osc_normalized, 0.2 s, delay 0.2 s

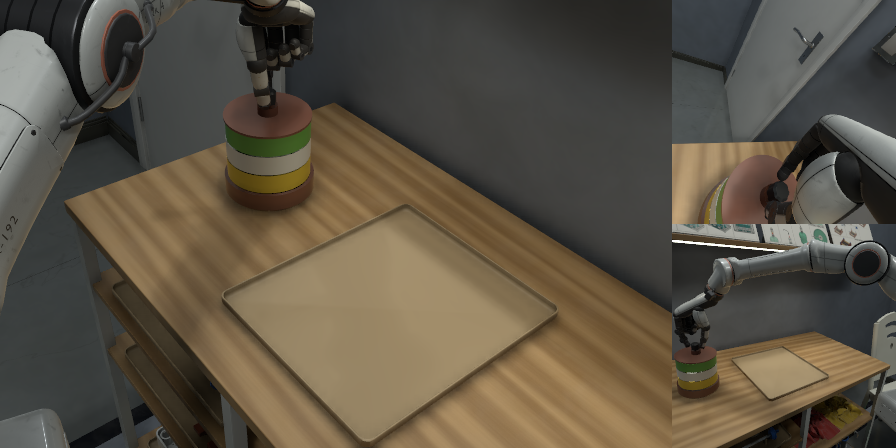R 591 674 936, 3 -1 -100, 46 89 1, 19, tips 20 36 177, 23 91 179, 8 63 108, -14 58 97, -31 57 87. Camera 225 -346 1499, 35 71 -61, 91 -42 3

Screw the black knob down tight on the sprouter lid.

[0.001, -0.001, 0.000, 0.000, 0.000, 0.000, 0.93, -0.028, 0.034, 0.001, 0.028, -0.038, 0.001, 0.000, 0.000, 0.000, 0.000, 0.000, 0.000, 0.000, 0.000, 0.000]
